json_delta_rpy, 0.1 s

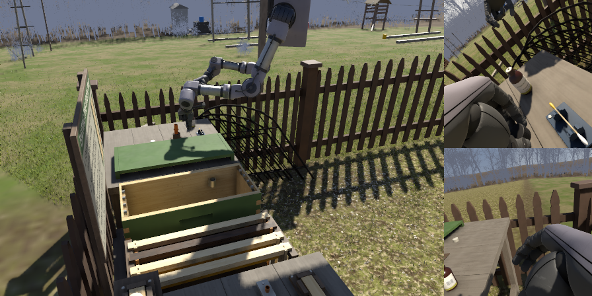R 538 -42 127, -13 70 -70, 96 26 8, 48, tips 15 15 124, 23 79 125, 5 78 125, -11 40 66, -27 37 60. L 493 306 57, -2 0 -100, -42 91 1, 14, tips 15 -31 124, 22 -60 125, 5 -61 124, -12 -43 56, -28 -40 51. Base. Camera -16 1865 783, 18 -87 -47, -98 -20 -1

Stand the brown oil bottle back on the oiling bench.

{"left": {"position": {"x": -0.2, "y": -0.3, "z": -9.3}, "grip": 0.00}}
